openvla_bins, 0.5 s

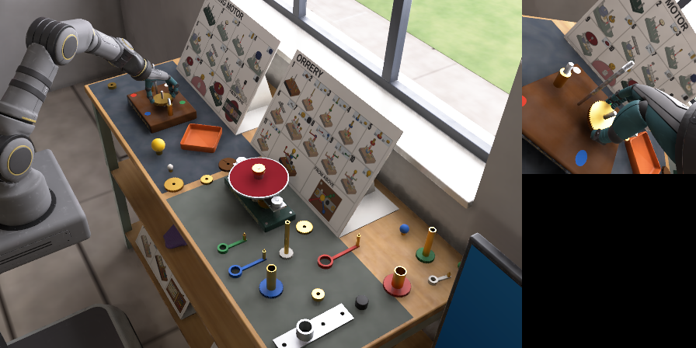R -298 -230 1735, 0 75 66, 84 -36 40, 53, tips 13 11 105, 20 77 107, 6 75 106. Base. Camera 1043, 0 -75 -66

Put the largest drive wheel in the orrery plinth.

128 135 134 128 128 128 120 128 128 128 128 128 128 128 128 128 128 128 128
